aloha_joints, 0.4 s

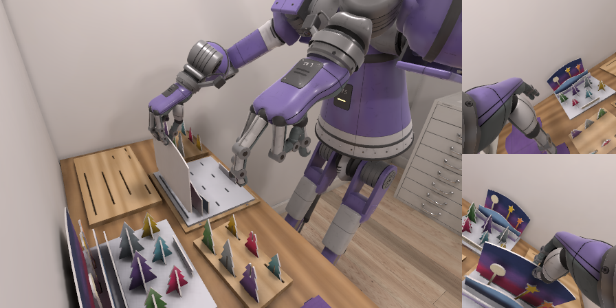R joints 50 45 -42 122 26 -84 51, 482 -174 1002, 10 0 -100, 100 0 10, 0, tips 15 39 124, 24 53 125, 7 53 125, -10 43 56. L joints 118 63 -95 125 66 -75 66, 462 202 1136, 0 0 -100, -100 0 0, 96, tips 15 12 123, 23 -106 124, 6 -106 125, -10 -41 66. Torso joints 507. Base. Camera 688 436 1337, -47 -71 -52, -84 54 3
[2.060, 1.095, -1.662, 2.174, 1.143, -1.311, 1.145, 1.00, 0.015, 0.012, 0.123, 0.023, -0.106, 0.124, 0.006, -0.106, 0.125, -0.010, -0.041, 0.066, 0.864, 0.794, -0.726, 2.133, 0.455, -1.460, 0.892, 0.00, 0.015, 0.039, 0.124, 0.024, 0.053, 0.125, 0.007, 0.053, 0.125, -0.010, 0.043, 0.056, 0.507, 0.000, 0.000, 0.000]

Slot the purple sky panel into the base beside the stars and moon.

[2.060, 1.096, -1.661, 2.175, 1.143, -1.311, 1.145, 1.00, 0.015, 0.012, 0.123, 0.023, -0.106, 0.124, 0.005, -0.106, 0.125, -0.010, -0.041, 0.066, 0.843, 0.807, -0.716, 2.128, 0.459, -1.426, 0.915, 0.00, 0.016, 0.048, 0.121, 0.023, 0.048, 0.123, 0.006, 0.049, 0.123, -0.010, 0.043, 0.056, 0.507, 0.000, 0.000, 0.000]
